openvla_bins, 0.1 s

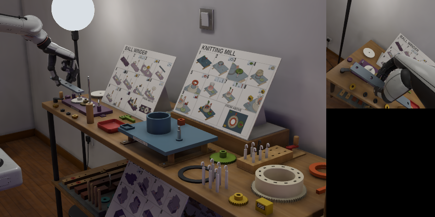R -451 -125 2121, 3 96 29, 82 -19 54, 26, tips 21 41 176, 33 88 178, 9 88 178, -14 60 80, -31 59 72. Base. Camera 638, -2 -95 -30

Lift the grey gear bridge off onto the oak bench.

126 146 132 128 128 128 21 128 128 128 128 128 128 128 128 128 128 128 128 128 128 128 128 128 128
